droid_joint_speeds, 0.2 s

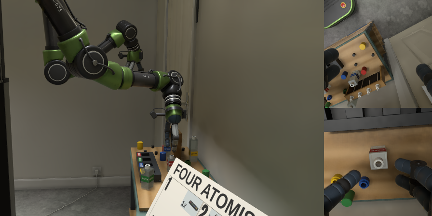R joints -29 24 60 -36 -103 -64, 541 -36 936, 0 -1 -100, -1 100 -1, 43, tips 0 -31 146, 12 29 147, -12 30 147. L joints 11 -4 132 -27 -96 -147, 424 339 1141, 0 1 -100, 58 82 0, 99, tips 0 59 146, 12 -57 147, -12 -57 147. Torso joints 816. Base. Camera 330 -1088 1251, 16 97 -16, 99 -15 3

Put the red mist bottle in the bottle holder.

[0.00, 0.01, -0.03, 0.00, 0.02, 0.01, 0.65, 0.000, 0.000, 0.000, 0.000, 0.000, 0.000, 0.000, 0.000, 0.000, 0.00, 0.00, 0.00, 0.00, 0.00, 0.00, 0.21, 0.000, 0.000, 0.000, 0.000, 0.000, 0.000, 0.000, 0.000, 0.000, 0.000, 0.000, 0.000, 0.00]
